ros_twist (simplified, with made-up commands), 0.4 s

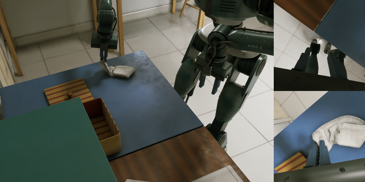R 426 -325 81, 6 -13 -99, -74 66 -13, 4. L 342 170 170, 0 -3 -100, 7 -100 3, 41. Base. Camera 1057 572 865, -50 -54 -67, -73 69 -1

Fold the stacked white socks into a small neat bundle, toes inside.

right_twist: {linear: {x: -0.009, y: 0.006, z: 0.000}, angular: {x: -0.02, y: -0.02, z: -0.02}}
right_gripper: {position: 0.000}
left_twist: {linear: {x: 0.000, y: 0.000, z: 0.000}, angular: {x: 0.00, y: 0.00, z: 0.00}}
left_gripper: {position: 0.041}
cmd_vel: {linear: {x: 0.000, y: 0.000}, angular: {z: 0.000}}
